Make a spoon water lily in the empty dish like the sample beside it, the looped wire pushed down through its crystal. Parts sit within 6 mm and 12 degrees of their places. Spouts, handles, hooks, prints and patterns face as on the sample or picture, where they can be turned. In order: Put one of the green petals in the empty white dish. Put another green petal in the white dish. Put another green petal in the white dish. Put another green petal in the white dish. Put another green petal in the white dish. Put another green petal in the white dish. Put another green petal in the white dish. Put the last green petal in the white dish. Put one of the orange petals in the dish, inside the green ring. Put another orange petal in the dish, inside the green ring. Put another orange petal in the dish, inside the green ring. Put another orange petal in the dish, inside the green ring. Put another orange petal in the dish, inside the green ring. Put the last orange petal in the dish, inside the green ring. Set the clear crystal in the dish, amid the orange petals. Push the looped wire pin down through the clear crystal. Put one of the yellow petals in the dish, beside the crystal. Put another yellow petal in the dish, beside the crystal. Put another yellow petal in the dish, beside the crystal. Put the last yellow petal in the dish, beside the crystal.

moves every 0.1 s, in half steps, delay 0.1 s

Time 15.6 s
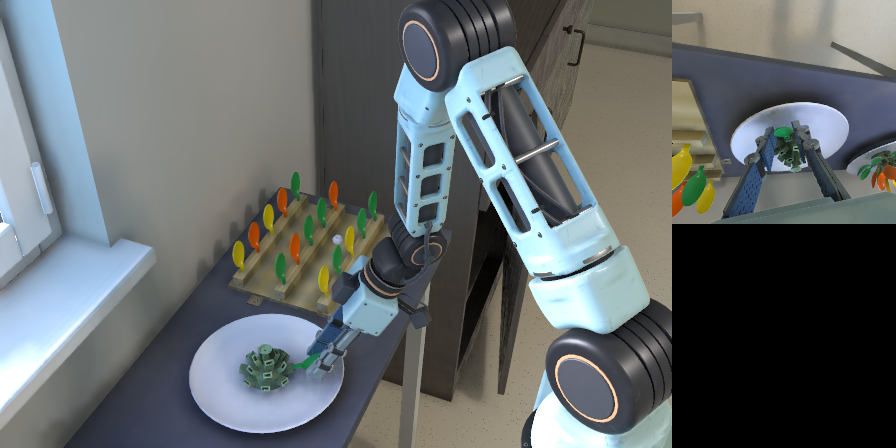C539 R495732455451587498503500400030e532587432

R500502500500500500500
hold
hold
hold
R500478500499500496500
R500454500501500492500
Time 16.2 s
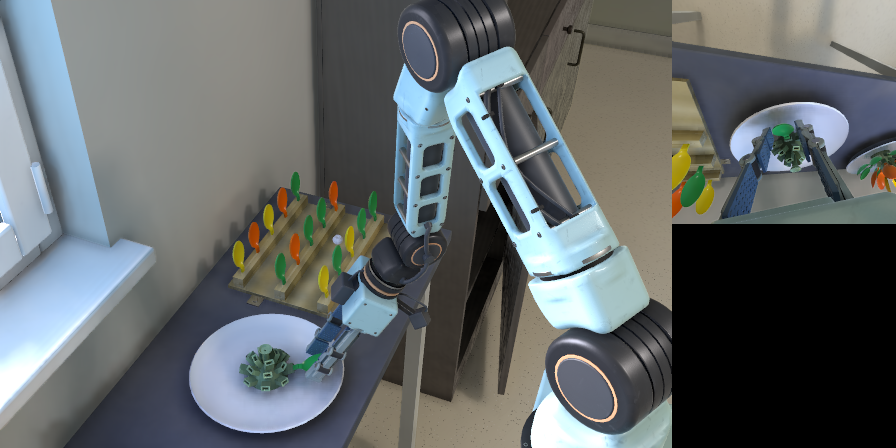C539 R494732455450587498503499400040e532587433

R502430506501500486500
R508416519500502482500
R519420546502506483500
R530434571501510486500
R538456591500512490500
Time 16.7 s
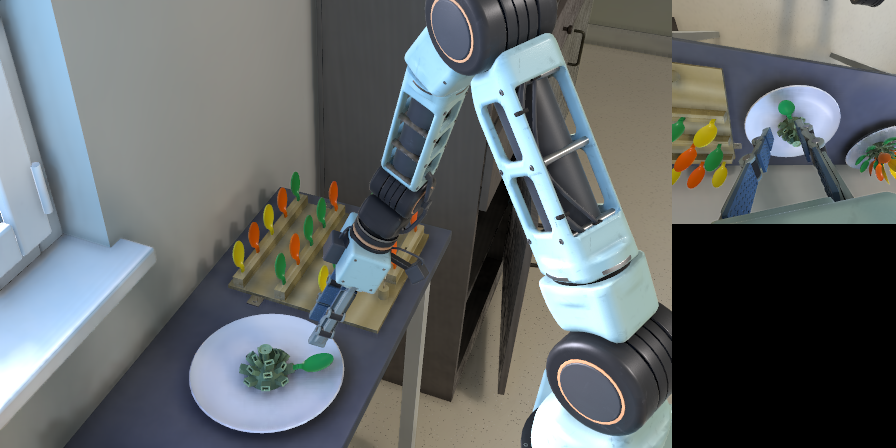C539 R496714460462592500501500400040e538574417

R540474599501514494500
R541490601502514499500
R541498604501514502500
R541500604503514503500
R541500604504516505500
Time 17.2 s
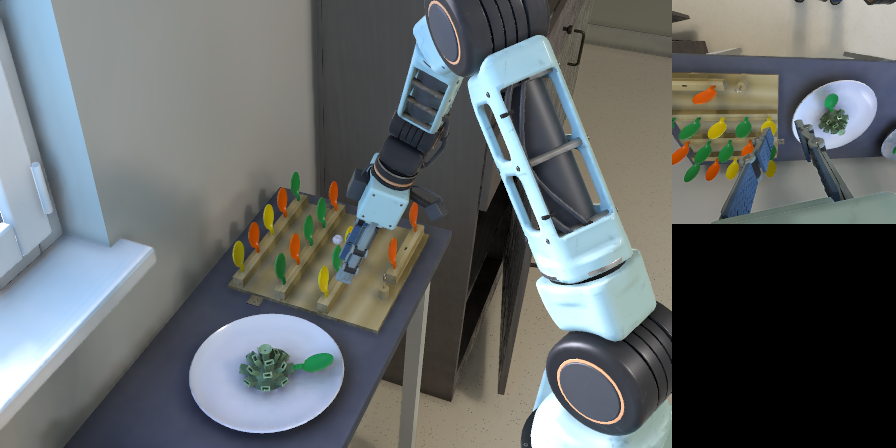C539 R507707486466594504488500401040e537577423

R541500601505516509500
R541500601504514512500
R539498602504514512500
R539500602504514512500
R539502602505514516500
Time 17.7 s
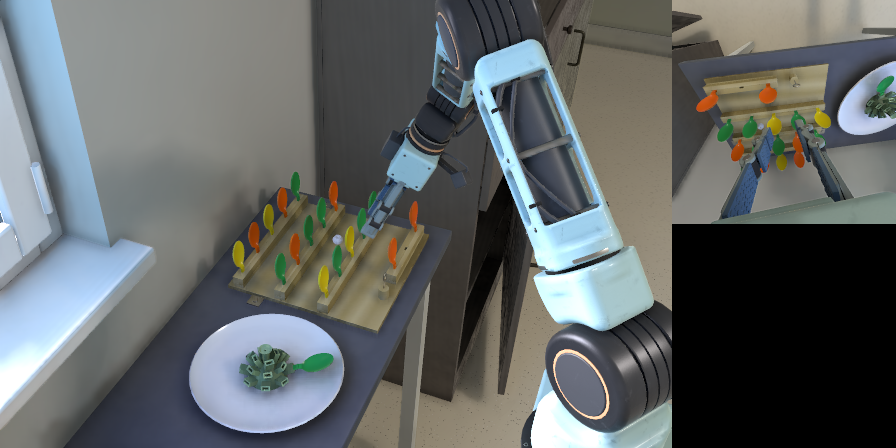C539 R518707515460591511475501403040e542587439

R538506601506512521500
R529518593509512526500
R518534579511510532500
R506546557512506534500e557566551
R496546537514504533500
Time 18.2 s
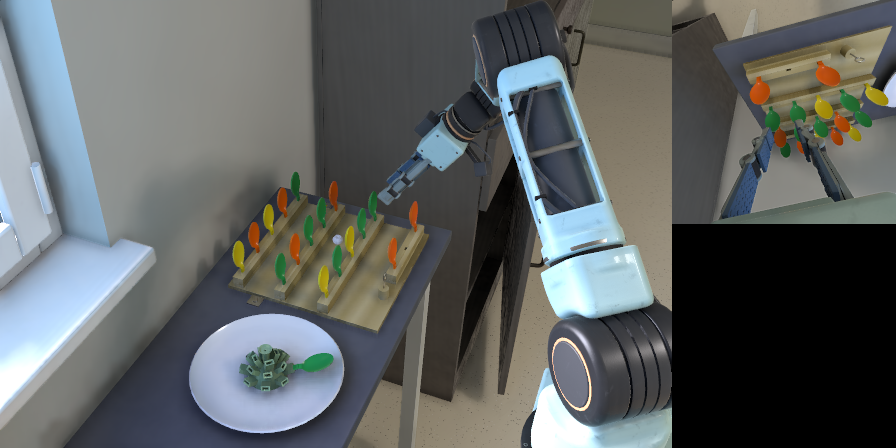C539 R527712541443580521464499407040e555603456

R491540518513504528500
R492530506511502520500
R493520501506500511500
R496510501502500506500
hold
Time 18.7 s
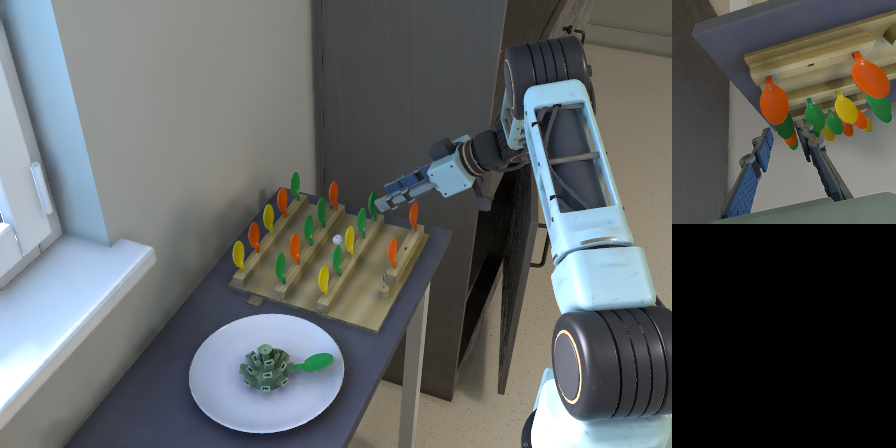C539 R525721546428563529462499407040e565615464

hold
hold
hold
hold
R488512502
R477522506
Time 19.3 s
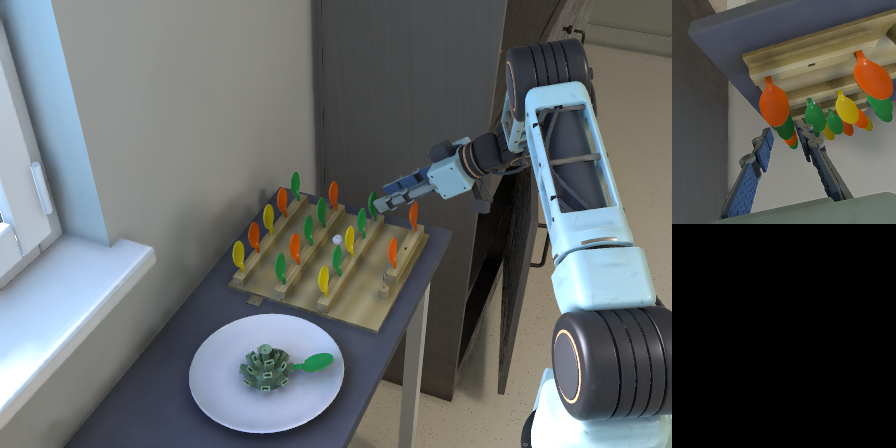C539 R525722546427562529462499407040e566616464

R471524508
R476518509
R487512506
hold
hold
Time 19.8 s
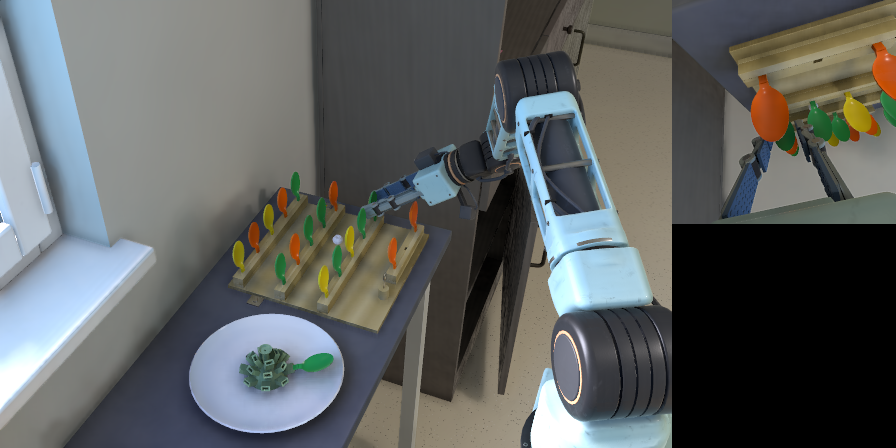C539 R519727548427562529463499407040e563621466

R500500497500500500489
hold
R500500500
hold
hold
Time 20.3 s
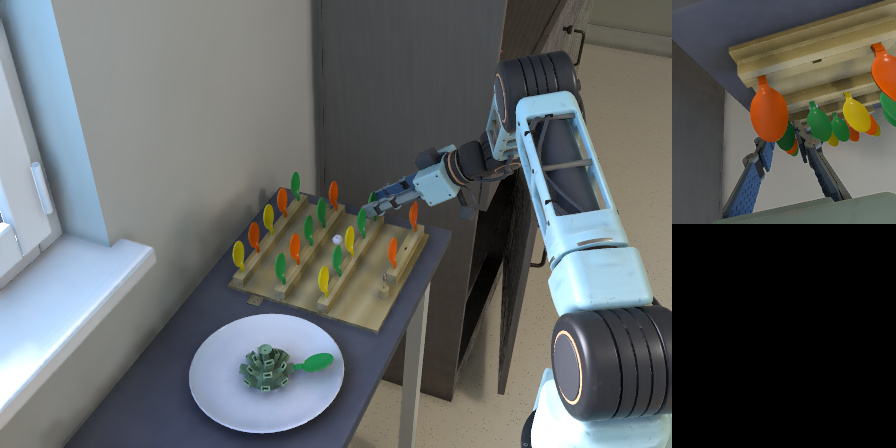C539 R519727548427562529462499407032e563621466

hold
hold
hold
R498478501
R497454500
R492428496499500498500
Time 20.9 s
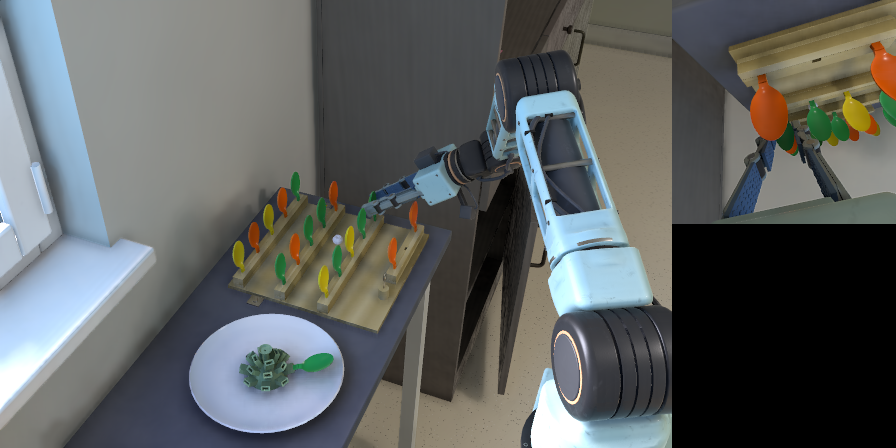C539 R519725548427562529462499407030e563620465

R484416490495502494500
R468418470490504485500
R453432448484504477500
R442454439480504470500
R443474436479506468500
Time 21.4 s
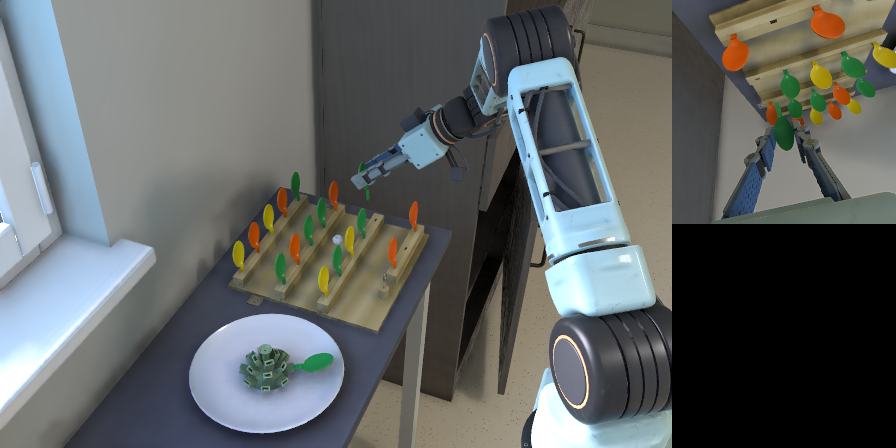C539 R514706543433569527460497408030e554600454

R441488434479508468500
R442496432481508467500
R440502430481508467500e408498441
R437502425481508467500
R433502421482508468500
